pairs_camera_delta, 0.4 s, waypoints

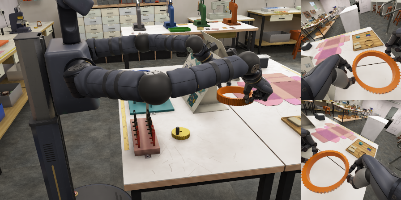R 372 0 998, -10 73 67, 93 -18 33, 0, tips 14 37 122, 16 58 124, 7 44 72, -10 40 63, -21 39 57. L 312 -56 1129, 17 98 11, -91 20 -37, 7, tips 12 -31 124, 15 -64 125, 7 -44 73, -9 -40 64, -21 -40 58. Base. Camera 629, -3 -91 -41

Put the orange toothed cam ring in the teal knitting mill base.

R: position x=-1 y=-1 z=+1 rotation rx=+0.2 ry=-0.1 rz=+0.0 thumb thumb_x=+1 thumb_y=-1 thumb_z=+1 index index_x=+0 index_y=+0 index_z=+0 middle middle_x=+0 middle_y=+0 middle_z=-5 ring ring_x=+0 ring_y=+0 ring_z=-3 little little_x=+0 little_y=+1 little_z=-3 | L: position x=-1 y=+1 z=-4 rotation rx=-0.2 ry=+0.2 rz=+0.0 grip=+1 thumb thumb_x=+3 thumb_y=+1 thumb_z=+0 index index_x=+0 index_y=+1 index_z=+0 middle middle_x=+0 middle_y=+0 middle_z=-1 ring ring_x=+0 ring_y=+0 ring_z=+0 little little_x=+0 little_y=+0 little_z=+0 | base forward=+0 left=+0 turn_left=-9.1
